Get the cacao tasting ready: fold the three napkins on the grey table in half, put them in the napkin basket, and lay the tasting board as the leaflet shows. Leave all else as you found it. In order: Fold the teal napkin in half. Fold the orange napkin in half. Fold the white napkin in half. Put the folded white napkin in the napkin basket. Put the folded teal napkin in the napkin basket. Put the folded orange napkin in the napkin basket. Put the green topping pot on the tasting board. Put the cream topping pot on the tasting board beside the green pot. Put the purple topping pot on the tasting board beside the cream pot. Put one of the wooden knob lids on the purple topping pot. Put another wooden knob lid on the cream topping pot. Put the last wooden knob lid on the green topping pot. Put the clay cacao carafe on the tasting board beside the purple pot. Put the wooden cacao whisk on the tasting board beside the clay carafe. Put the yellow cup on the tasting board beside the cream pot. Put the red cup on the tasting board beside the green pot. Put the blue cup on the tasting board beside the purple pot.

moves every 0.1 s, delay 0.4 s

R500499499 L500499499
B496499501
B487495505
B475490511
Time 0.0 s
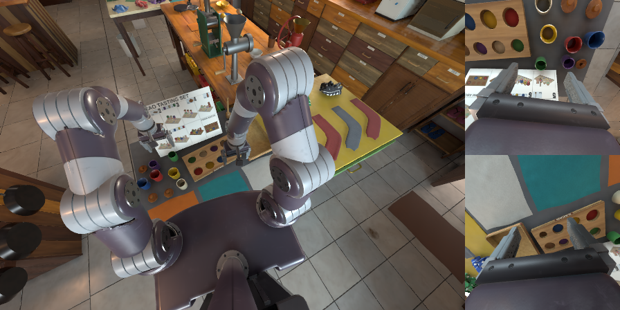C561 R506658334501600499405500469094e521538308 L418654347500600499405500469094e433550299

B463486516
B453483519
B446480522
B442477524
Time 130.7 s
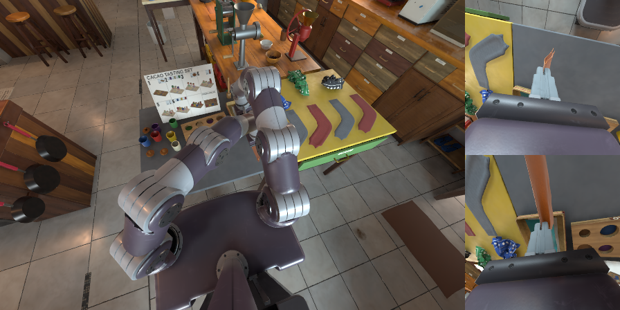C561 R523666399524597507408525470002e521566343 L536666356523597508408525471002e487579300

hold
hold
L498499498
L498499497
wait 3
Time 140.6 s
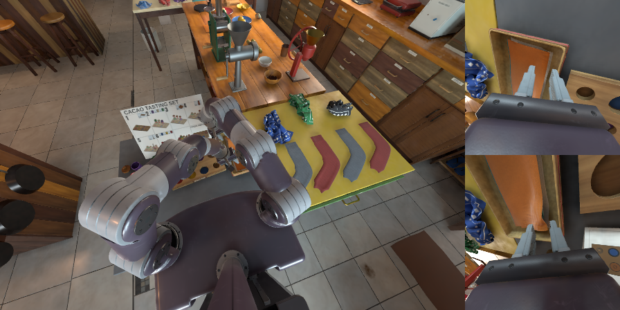C561 R491690389536593511412538472036e497588341 L504690346536592512412538472035e468584296

R499488499499500503500 L499488498499500503500
R499490498499500502504 L500490498499500503500
R499491499499500502500 L500492499499500502500
R499494499 L499494499499500502500
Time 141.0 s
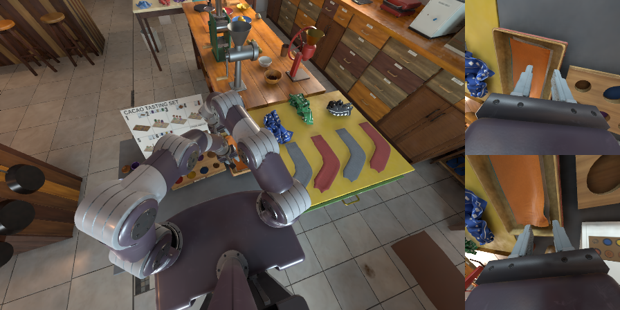C561 R490684389530595510410532471040e499582340 L504684346531594510410533471042e468579296

R500496499
R500498499 L500498499500500500503
hold
hold
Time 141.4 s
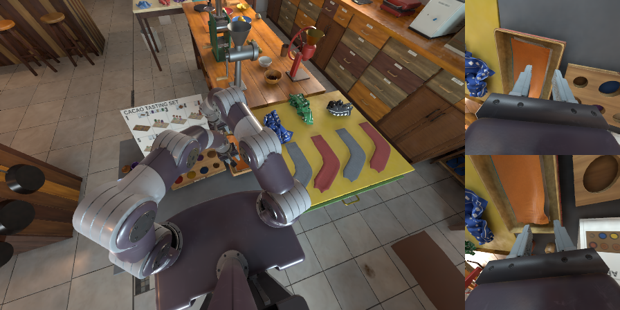C561 R490681389528596509409529471044e500580340 L503681346528595509409530471042e469576296

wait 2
R503497500501500502500 L489499498500500502500
R507494502502500503503 L477497496499500503505
R510491503503500505500 L465496495499500504500
R512489504503499506500 L457495495498500506504
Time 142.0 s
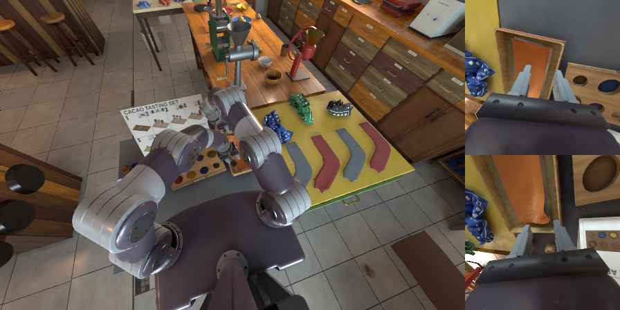C561 R490681389528596509409529471044e500579340 L503681346528595509409530471045e469576296

R513488505503499506500 L454495494498500507500e482492498
R514488506504499506500 L453495494498500507505e481494496
R514488506504499506500 L452495495498500507500
R513488505503499506504 L452495496498500507500
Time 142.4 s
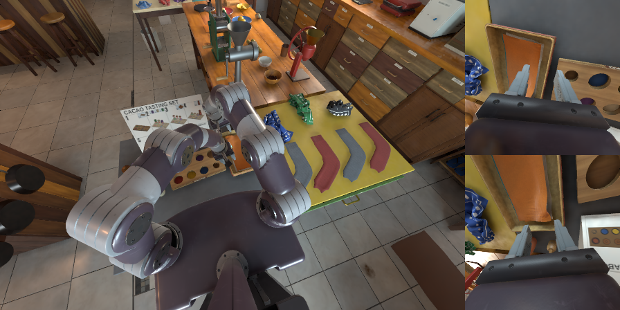C561 R493679391523597512407525471047e505574340 L492680345524597508408525471054e464572295

R512490505503499506500 L453497498498500506500
R511491506503500505500 L453499501499500505503
R511492506503500505500 L453501503499500505500
R510493506502499504504 L453502504499500504500
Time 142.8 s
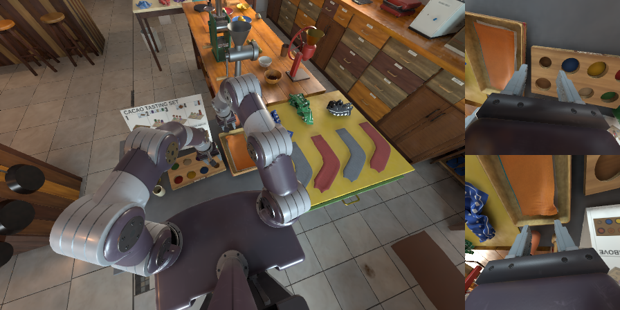C561 R499673394512598517406517471051e511567339 L470678342514599505406515470059e456569294

R510493506502499504500 L453502505499500504500
R509493506502500504500 L453502506499500504503
R509493505502500504500 L453502506499500504500
R509493505503500504503 L453502506500500504500
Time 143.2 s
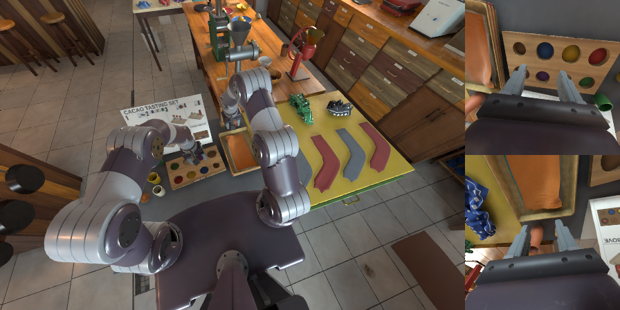C561 R504671397505598521405511471055e517564339 L453678343510599503405510470062e447569295

R510493506503500504500 L454502506500500504500
R510493505502500504500 L454502507499500503500
R510493506502500504500 L453503507499500503500
R509493506503500504504 L454504507500500504503
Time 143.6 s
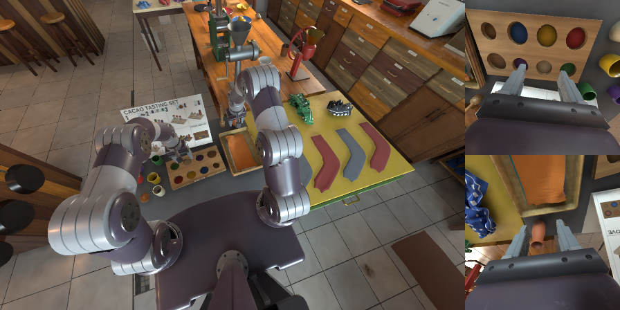C561 R508668400499597524405506471058e521561339 L431679346505600501405505470065e438572298

R509493507503500503500 L456508508
R509494507503500502503 L458512509500500502500
R508495507503500502500 L463515509
R506496506503500501500 L469516509
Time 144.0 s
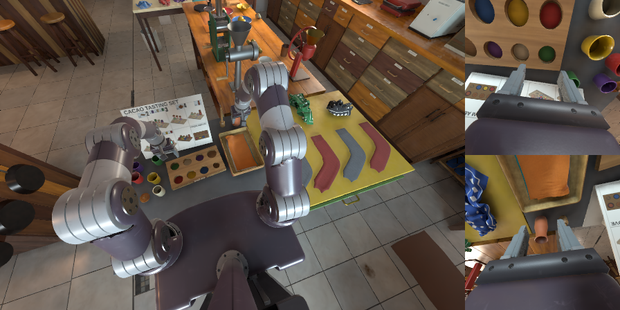C561 R511666402493596527404502471062e526560339 L414681349502600500405502470065e429576301

R504497505 L477513507
R503498503501500500500 L485508505
L493503502
L498500500
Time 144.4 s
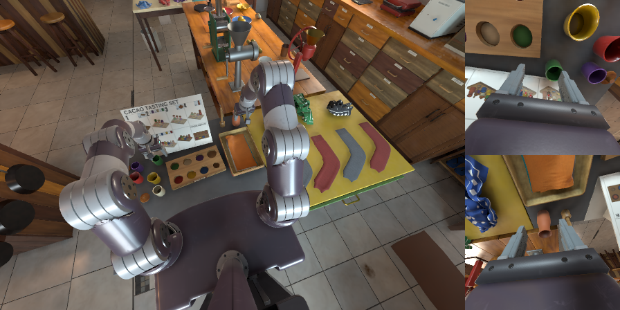C561 R515664406490594531404500471065e529559339 L397686352501600499405501470068e420586305

hold
hold
hold
hold
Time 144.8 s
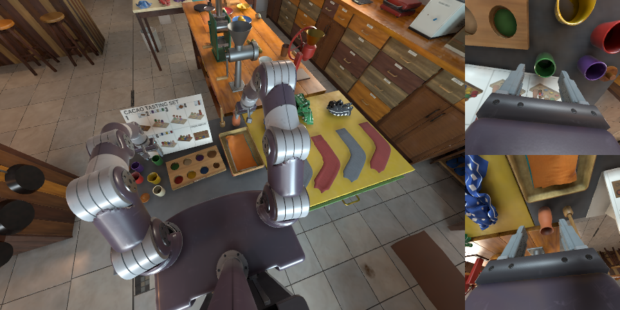C561 R516663407490594532404500471065e529560339 L392690354500600500405500470068e418589306

hold
L501499500
hold
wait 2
L500503499
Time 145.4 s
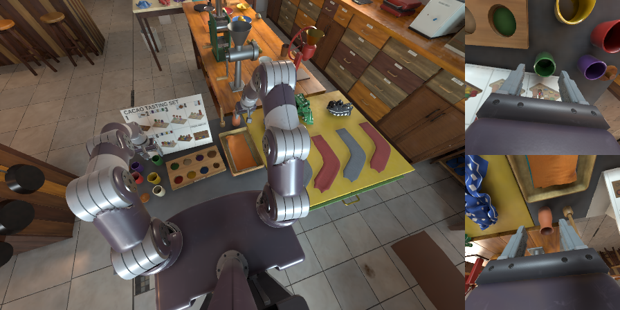C561 R516663407490594532404500471065e529560339 L392690354500600500405500470068e418589306

L499507498500500500496
Re500501502 L498511498e499513500
L497513498500500500496
L498515499
L499515498
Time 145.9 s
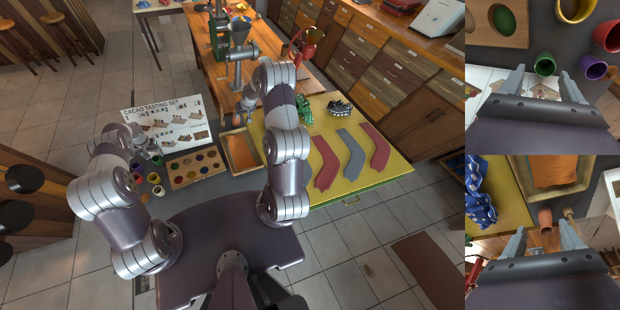C561 R516663407490594532404500471065e529560339 L392691354500600500405500470065e418591306

L500513499
L500511499501500501497
L500508499
L500506499
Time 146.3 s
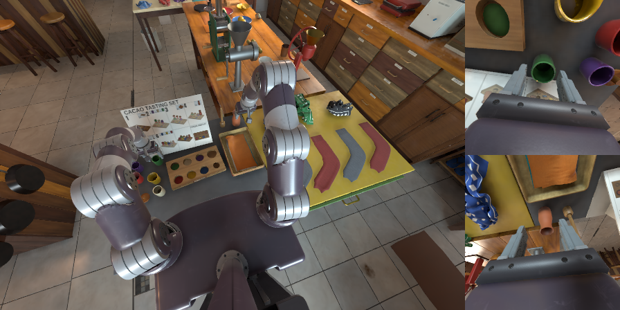C561 R516663407490594532404500471065e529560339 L391698354500600499405500470061e417597307

hold
L501500499
hold
hold
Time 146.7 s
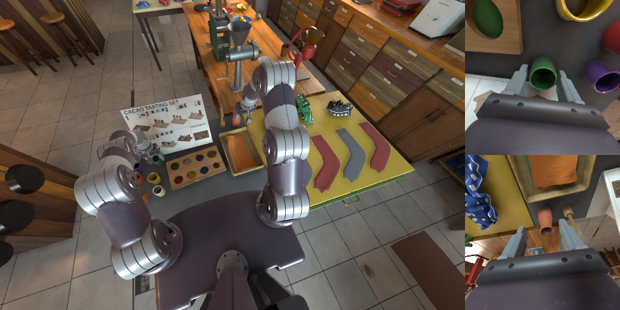C561 R516663407490594532404500471065e529560339 L391702354500600500405500470058e417600307

L500499499500500500495
hold
L500499499500500500495
hold
L501499499500500500495
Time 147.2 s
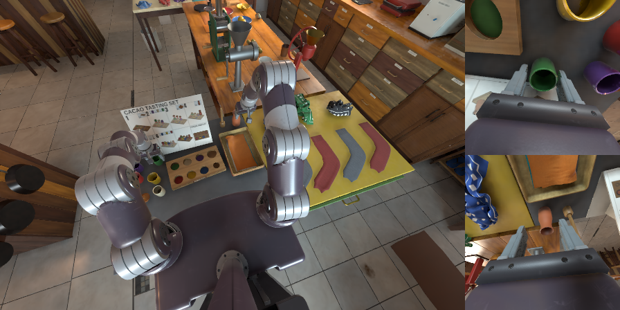C561 R516663407490594532404500471065e529560339 L391702354499600500405500470056e417600307

hold
hold
hold
L501492498
L502484498
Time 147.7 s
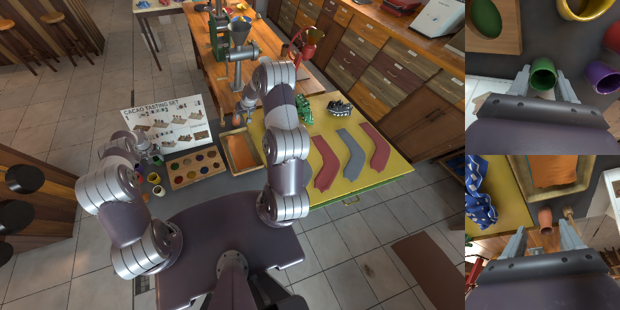C561 R516663407490594532404500471065e529560339 L391702354499600500405500470048e417600307

L505476497
L509474496
L516478493
L523483492500500499500
L528488491
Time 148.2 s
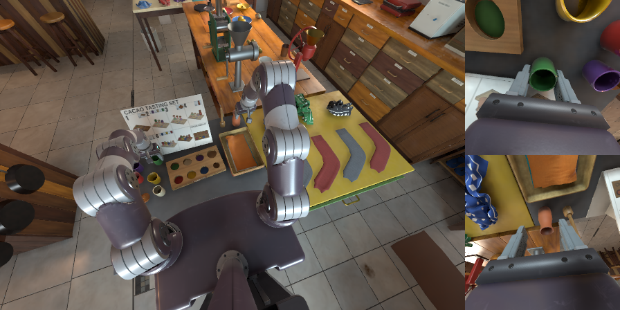C561 R516663407490594532404500471065e529560339 L391698354499600500405499470048e418595306

L530491490
L531496489
L530500489
L527503489
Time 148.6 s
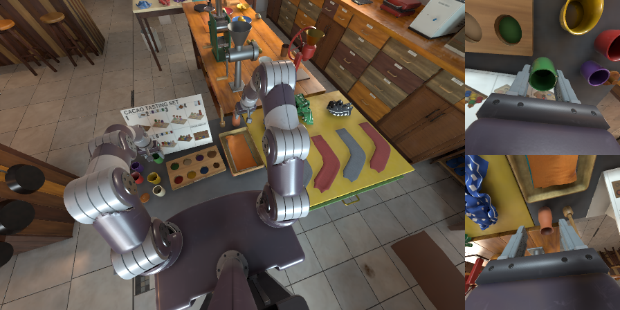C561 R516663407490594532404500471065e529560339 L399690352499600501405500470048e423586304

L524503490
L518502493
L512501495
hold
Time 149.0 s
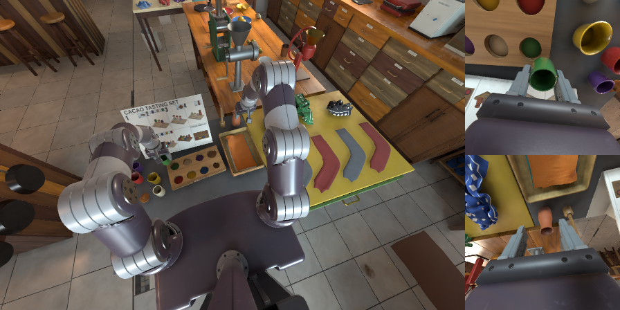C561 R516663407490594532404500471065e529560339 L411689347500600501405500470048e429581302

L502500498
hold
hold
hold
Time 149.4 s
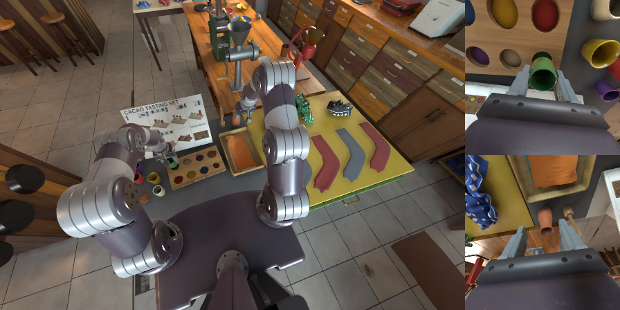C561 R516663407490594532404500471065e529560339 L418690345500600500405500470048e432580301

L500501499
L500503499500499500500
L500504499
L500504499
L500505499
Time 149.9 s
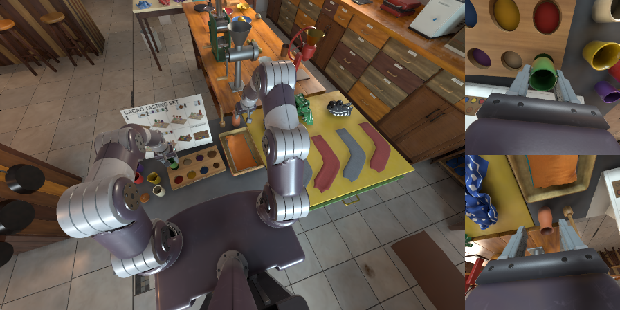C561 R516663407490594532404500471065e529560339 L418691345500600500405500470048e432581301

L500505499
L500504499
L500504499
L500505498
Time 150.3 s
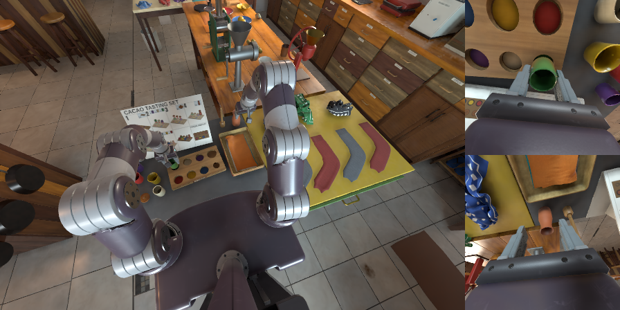C561 R516663407490594532404500471065e529560339 L418693345500600500405500469048e432582302

L500505498
L500505499
L500504499
L500504499
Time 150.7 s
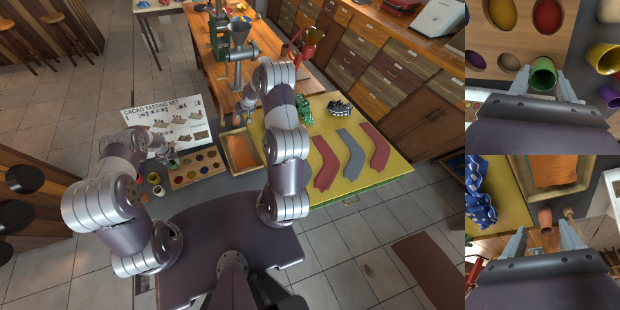C561 R516663407490594532404500471065e529560339 L418696345500600500405500469048e432584303

L500505499
L500505499
L500504499
L500499499
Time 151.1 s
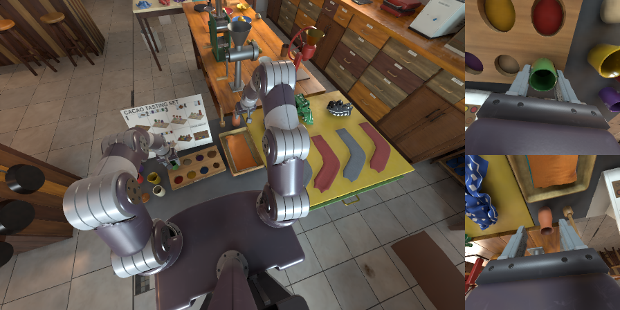C561 R516663407490594532404500471065e529560339 L418698345500600500405500469048e431586303

hold
hold
hold
L501499499500500500505
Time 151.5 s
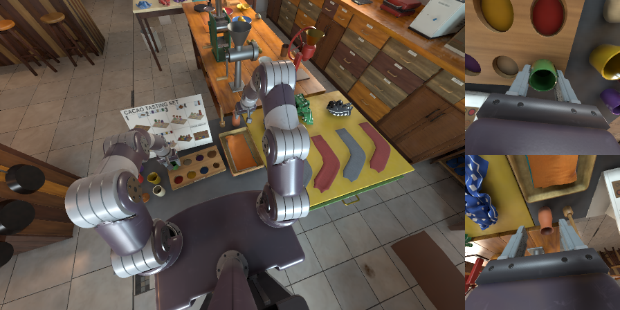C561 R515663407490594533404500471065e529560340 L418699345500600500405500469048e431587304

hold
L500499499500500500510
hold
hold
